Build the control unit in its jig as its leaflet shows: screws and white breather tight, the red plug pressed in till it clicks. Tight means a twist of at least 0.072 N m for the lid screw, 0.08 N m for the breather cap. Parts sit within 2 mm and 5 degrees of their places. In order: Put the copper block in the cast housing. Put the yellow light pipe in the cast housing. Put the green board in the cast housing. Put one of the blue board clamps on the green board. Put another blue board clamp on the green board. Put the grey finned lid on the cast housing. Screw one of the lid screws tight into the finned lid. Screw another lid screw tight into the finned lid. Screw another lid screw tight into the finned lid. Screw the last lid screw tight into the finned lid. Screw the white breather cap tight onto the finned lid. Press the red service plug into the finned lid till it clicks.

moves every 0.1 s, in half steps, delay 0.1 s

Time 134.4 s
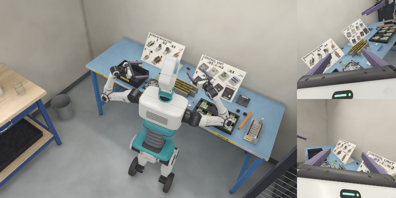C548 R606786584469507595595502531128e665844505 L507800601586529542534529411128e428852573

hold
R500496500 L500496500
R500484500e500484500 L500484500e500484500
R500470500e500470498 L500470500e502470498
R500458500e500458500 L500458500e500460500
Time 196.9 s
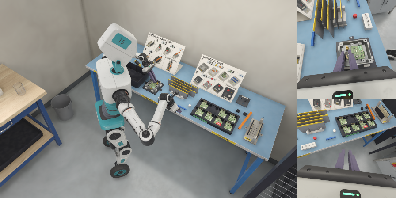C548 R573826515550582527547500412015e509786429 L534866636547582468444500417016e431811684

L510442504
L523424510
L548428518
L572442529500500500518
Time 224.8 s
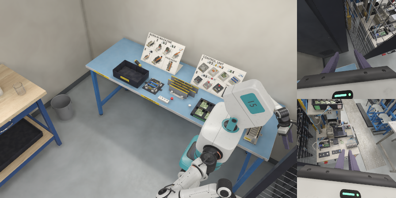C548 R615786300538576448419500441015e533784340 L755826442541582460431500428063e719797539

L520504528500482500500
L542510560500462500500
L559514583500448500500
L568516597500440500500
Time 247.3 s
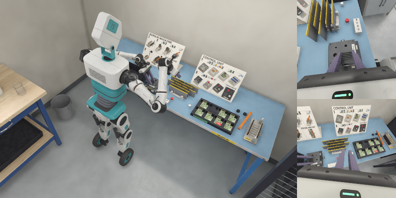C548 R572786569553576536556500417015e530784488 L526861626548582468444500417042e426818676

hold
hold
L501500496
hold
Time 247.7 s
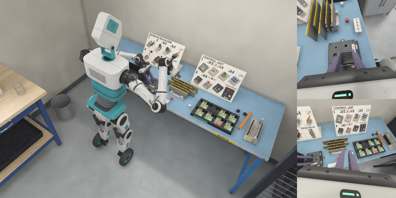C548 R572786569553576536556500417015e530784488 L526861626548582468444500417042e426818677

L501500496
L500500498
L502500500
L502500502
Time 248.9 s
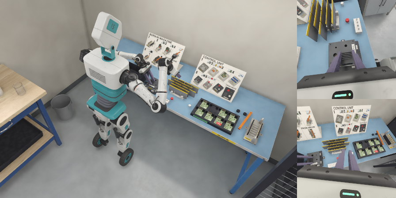C548 R572786569553576536556500417015e530784488 L527861626548582468444500417042e426817676

hold
hold
L498500498
L499500496
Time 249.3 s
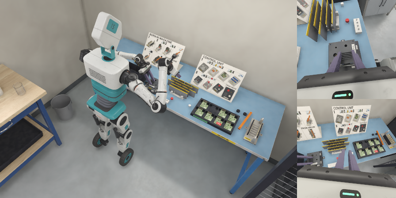C548 R572786569553576536556500417015e530784488 L526861626548582468444500417042e426818676

L501500496
hold
L500500502
L499500504
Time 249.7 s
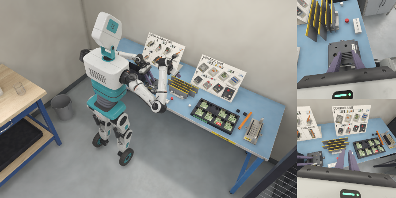C548 R572786569553576536556500417015e530784488 L526861625548582468444500417042e426818676

L501500506
L501500506
L499500506
L498500502
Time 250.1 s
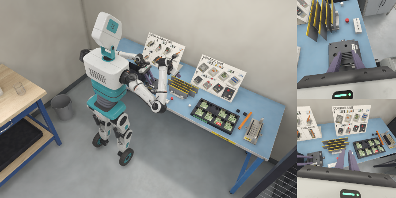C548 R572786569553576536556500417015e530784488 L526861626548582468444500417042e426817677

L497500495
L497500493
hold
hold
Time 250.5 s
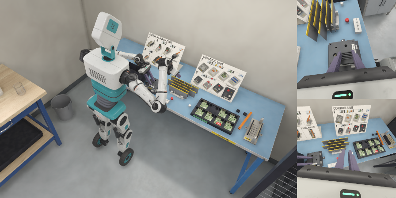C548 R572786569553576536556500417015e530784488 L526861626548582468444500417042e426818677

L502500500
L504500501
L506500501
L506500501
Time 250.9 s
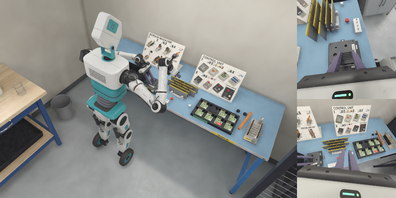C548 R572786569553576536556500417015e530784488 L526861626548582468444500417042e426817677

hold
L500500502
L496500499
hold
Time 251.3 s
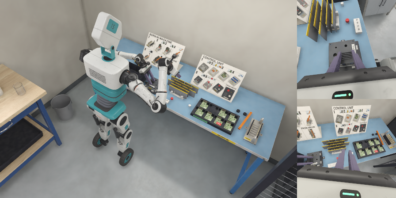C548 R572786569553576536556500417015e530784488 L527861626548582468444500417042e426817676

L498502500
hold
hold
L500500498
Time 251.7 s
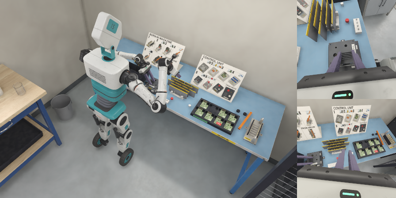C548 R572786569553576536556500417015e530784488 L526861626548582468444500417042e426818677

hold
L503500496
L503500496
L500500498
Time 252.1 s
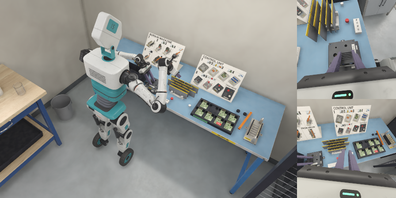C548 R572786569553576536556500417015e530784488 L527861625548582468444500417042e426817676

L498500502
L497500504
L497500506
L497500506
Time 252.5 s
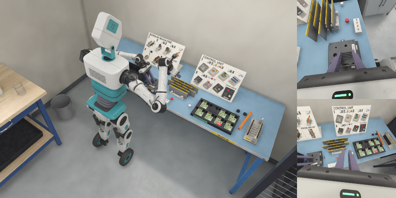C548 R572786569553576536556500417015e530784488 L526861626548582468444500417042e426817676

hold
L500500498
L499500494
L497500493
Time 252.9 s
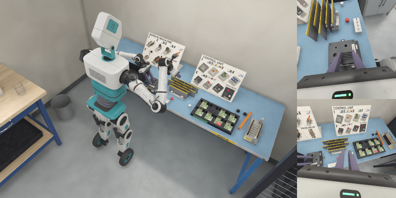C548 R572786569553576536556500417015e530784488 L526861626548582468444500417042e426817677

hold
L500500498
L502500500
L504500503
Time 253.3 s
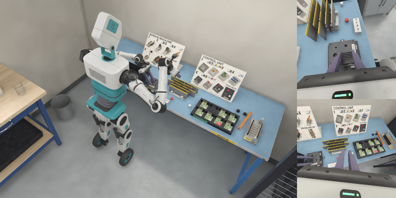C548 R572786569553576536556500417015e530784488 L526861625548582468444500417042e426817677

L505500505
L505500505
L506500503
L502500500
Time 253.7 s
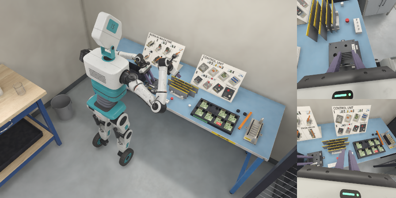C548 R572786569553576536556500417015e530784488 L527860626548582468444500417042e426817676

L496500497
hold
L498502500
hold
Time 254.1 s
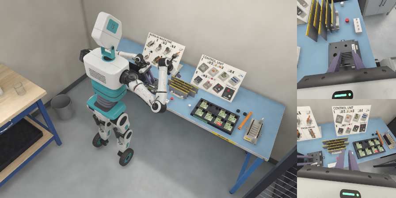C548 R572786569553576536556500417015e530784488 L527861626548582468444500417042e426817676

hold
L498500498
L499500496
L499500496
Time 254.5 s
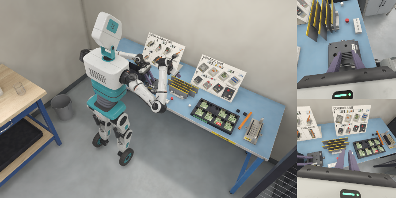C548 R572786569553576536556500417015e530784488 L526861626548582468444500417042e426818677

L499500496
hold
L500500502
L501500504
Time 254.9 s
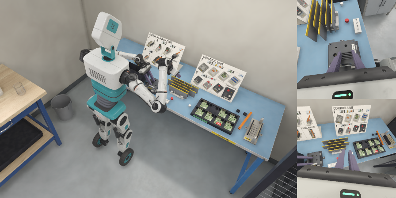C548 R572786569553576536556500417015e530784488 L526861625548582468444500417042e426817676

L501500506
L501500506
L501500506
L500500502
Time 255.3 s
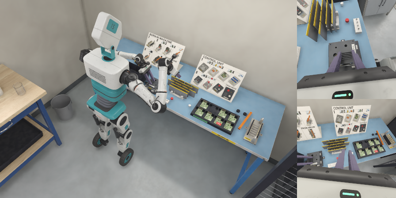C548 R572786569553576536556500417015e530784488 L526861626548582468444500417042e426817677

L496500497
L495500495
L494500497
L500500500
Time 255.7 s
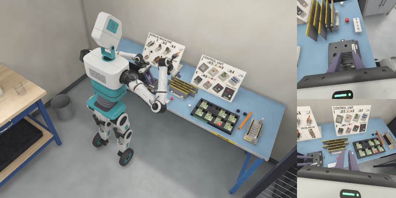C548 R572786569553576536556500417015e530784488 L526861626548582468444500417042e425817677

L504500499
L506500499
L504500499
L504500499
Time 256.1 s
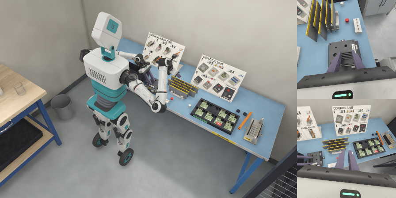C548 R572786569553576536556500417015e530784488 L526861626548582468444500417042e426817677

L504500499
L500500500
L496500501
L496502501
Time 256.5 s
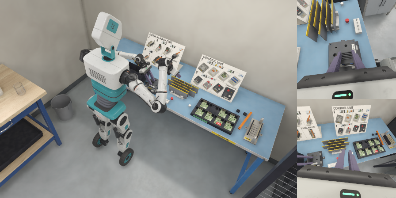C548 R572786569553576536556500417015e530784488 L527861626548582468444500417042e426817676

hold
hold
L500498500
L500494500
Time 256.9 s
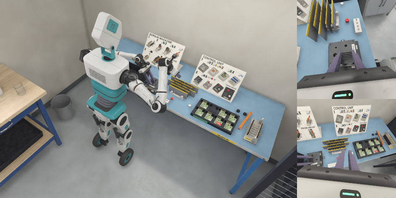C548 R572786569553576536556500417015e530784488 L526861626548582468444500417042e426818677

L500494500
hold
hold
L495496503
L491494507
